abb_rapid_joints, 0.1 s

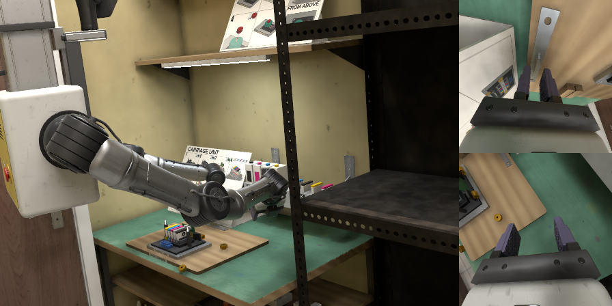R joints 50 -7 -33 41 58 -63 119, 660 87 136, 15 69 -71, 98 -21 0, 62. L joints 55 30 -66 43 52 -78 -65, 623 418 53, -5 25 -97, -98 -20 0, 20. Torso joints 494. Base. Camera -185 -1355 678, 45 87 -20, 87 -47 -10
T_ROB_R: MoveAbsJ [50.0,-7.5,-32.7,41.4,57.9,-62.6,119.1], vmax, fine, tool0;
T_ROB_R: g_MoveTo 61.8;
T_ROB_L: MoveAbsJ [55.4,30.4,-65.6,42.9,51.7,-77.9,-65.0], vmax, fine, tool0;
T_ROB_L: g_MoveTo 19.8;
Set_torso [494.5];
Set_base [0.0,0.0,0.0];

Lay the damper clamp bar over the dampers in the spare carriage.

T_ROB_L: MoveAbsJ [55.4,28.2,-65.7,38.3,51.6,-76.0,-67.1], vmax, fine, tool0;
T_ROB_L: g_MoveTo 0.0;
Set_base [0.0,-0.1,0.0];
